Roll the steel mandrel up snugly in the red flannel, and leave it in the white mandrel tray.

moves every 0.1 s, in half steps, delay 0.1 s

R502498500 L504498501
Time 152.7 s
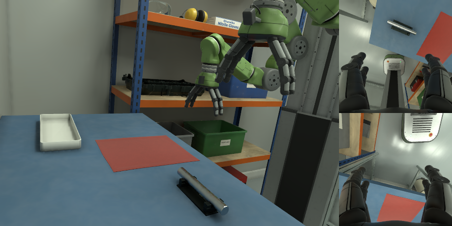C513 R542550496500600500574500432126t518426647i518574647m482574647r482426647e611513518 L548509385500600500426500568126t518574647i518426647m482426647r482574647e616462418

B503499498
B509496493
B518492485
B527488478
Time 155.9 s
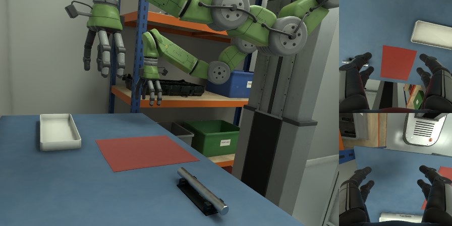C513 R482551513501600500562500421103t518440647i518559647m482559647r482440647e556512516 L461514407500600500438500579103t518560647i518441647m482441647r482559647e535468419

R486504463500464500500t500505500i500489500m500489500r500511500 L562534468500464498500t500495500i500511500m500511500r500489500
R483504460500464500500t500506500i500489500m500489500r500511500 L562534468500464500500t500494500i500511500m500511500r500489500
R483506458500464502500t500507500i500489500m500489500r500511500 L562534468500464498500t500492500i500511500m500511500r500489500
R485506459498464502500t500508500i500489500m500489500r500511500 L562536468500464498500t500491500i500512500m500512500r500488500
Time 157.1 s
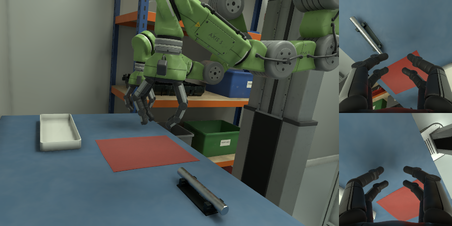C513 R478556487500600501600500492034t518471645i518521644m482521644r482479644e547513514 L501537386500600500400500508033t518530645i518480644m482480644r482520644e568495416

R524506466498466500500 L562536470500464500500
R526506470498464500500 L562536470500464498500
R527506472500464500500 L558534470498466498500
R525506474500466500500 L556532471498466498500
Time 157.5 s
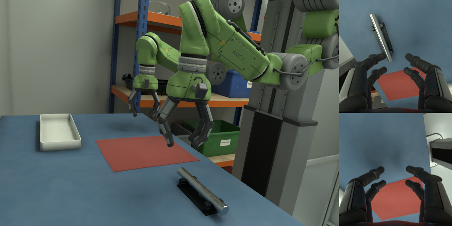C513 R483557479500600501598500519047t518468647i518531647m482531647r482469647e549513514 L515545380500600500402500480041t518529647i518472646m482472646r482528646e578502417

R520506479498468500500 L549528476500468500500
R517504485498470500500 L542524481500470500500
R512502488500478500500 L533518486500478500500
R510502490500484502500 L526512490500484500500
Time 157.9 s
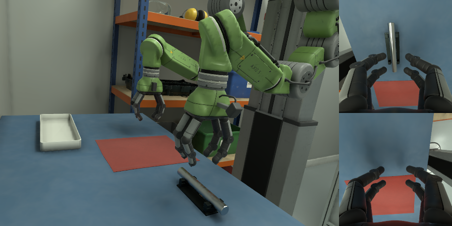C513 R487558475500600500591500542047t518468647i518532647m482532647r482468647e550513514 L525551374500600500409500458041t518529647i518472646m482472646r482528646e585507418

R507500495 L513504494
hold
L502500502
hold
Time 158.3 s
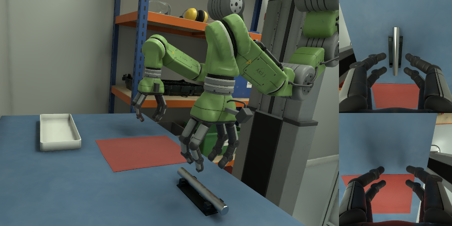C513 R488559473499600500589500546047t518468647i518532647m482532647r482468647e551513515 L527552373499600500412500453041t518529647i518472646m482472646r482528646e587508419

hold
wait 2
R504498503
L502498500
hold
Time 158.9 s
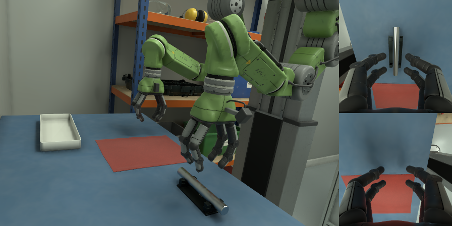C513 R488559474499600500589500546047t518468647i518532647m482532647r482468647e551513515 L527553373500600500412500453041t518529647i518472646m482472646r482528646e587508419

hold
L502512502
L500530502498498500500
L499542504
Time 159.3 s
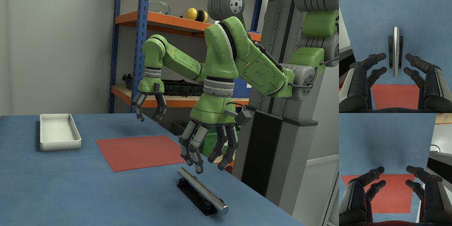C513 R488558474499600500589500546047t518468647i518532647m482532647r482468647e551513515 L527555373500600500412500453041t518529647i518472646m482472646r482528646e587509419

L499546504
L500544502500500500500
L500536502
L502528502
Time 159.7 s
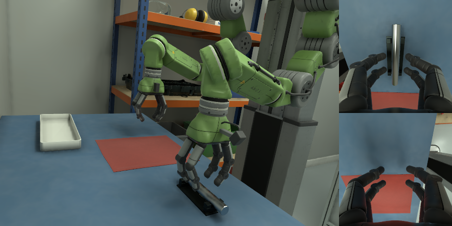C513 R488558474499600500589500546047t518468647i518532647m482532647r482468647e551513515 L527564374500600500412500453041t518529647i518472646m482472646r482528646e587513420

L502524502
L502512500
hold
hold
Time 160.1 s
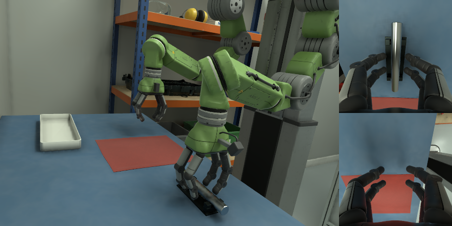C513 R488558474499600500589500546047t518468647i518532647m482532647r482468647e551513515 L527569374500600500412500453041t518529647i518472646m482472646r482528646e588515420

Lt500497500i500502500m500502500r500498500
Lt500495500i500504500m500504500r500496500
Lt500495500i500504500m500504500r500496500
Lt500495500i500504500m500504500r500496500
Lt500495500i500504500m500504500r500496500
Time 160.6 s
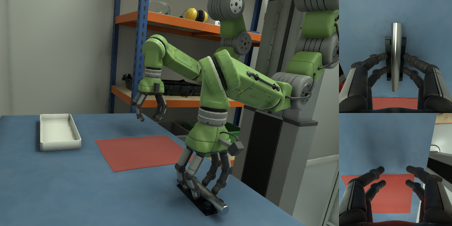C513 R488558474499600500589500546047t518468647i518532647m482532647r482468647e551513515 L527569374500600500412500453033t518524647i518475646m482475646r482525646e588515420

Lt500495500i500504500m500504500r500496500
Lt500495500i500504500m500504500r500496500
Lt500495500i500504500m500504500r500496500
Lt500499499i500504500m500504500r500496500
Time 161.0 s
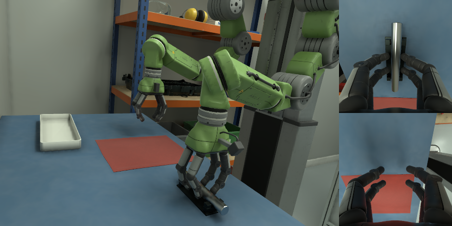C513 R488558474499600500589500546047t518468647i518532647m482532647r482468647e551513515 L527569374500600500412500453024t518519647i518479646m482479646r482521646e588515420

L502500502t500500499i500504500m500504500r500496500
Li500504500m500504500r500496500
Li500499500m500499500r500501500
Lt500490497i500512495m500512495r500487495
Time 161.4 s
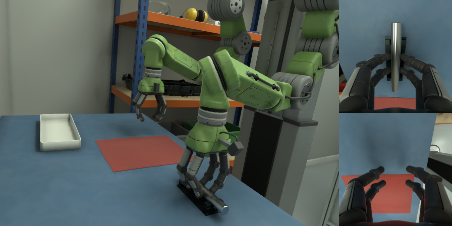C513 R488558474499600500589500546047t518468647i518532647m482532647r482468647e551513515 L527569374500600500412500453019t518518646i518483647m482483647r482517647e588515420

Lt500481492i500525488m500525488r500474488
Lt500476488i500533482m500533482r500466481
hold
Lr500468482
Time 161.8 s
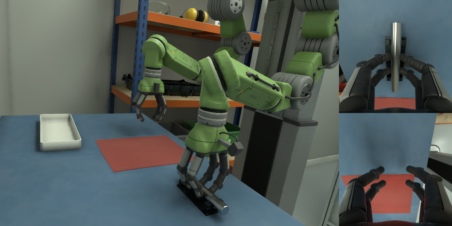C513 R488559474499600500589500546047t518468647i518532647m482532647r482468647e551513515 L527569374500600500412500453015t518515646i518484645m482484645r482515646e588515420

hold
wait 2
L502480500
L502460502
L499450506
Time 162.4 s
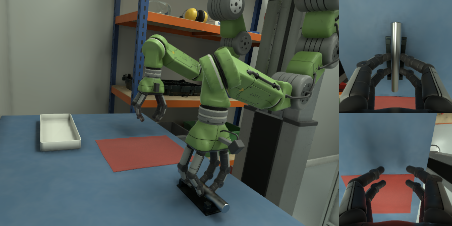C513 R488559474499600500589500546047t518468647i518532647m482532647r482468647e551513515 L527567374500600500412500453014t518515646i518485645m482485645r482515646e588514420

L495450515
L486462536
L475480559
L468494578
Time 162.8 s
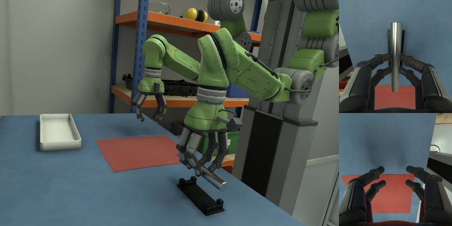C513 R488558474499600500589500546047t518468647i518532647m482532647r482468647e551513515 L524558379500600500412500452014t518515646i518485645m482485645r482515646e587511421

L462500587
L461504593
L463502593
L463502593
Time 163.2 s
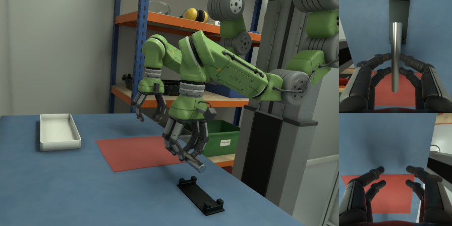C513 R488558474499600500589500546047t518468647i518532647m482532647r482468647e551513515 L517559396500600499412500453014t518515646i518485645m482485645r482515646e587513424

L464504591
L462502591
L462502591
L465506583
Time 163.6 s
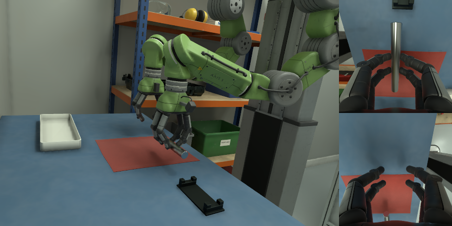C513 R488558474499600500589500546047t518468647i518532647m482532647r482468647e551513515 L508560416501600499412500453014t518515646i518485645m482485645r482515646e583514426

L469510574
L473518562
L475524550
L481522537
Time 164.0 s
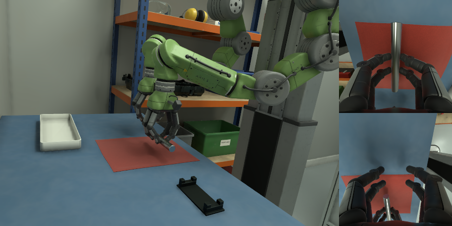C513 R488559474499600500589500546047t518468647i518532647m482532647r482468647e551513515 L500564433501600499412500453014t518515646i518485645m482485645r482515646e576515430

L487516526
L496508513
hold
hold
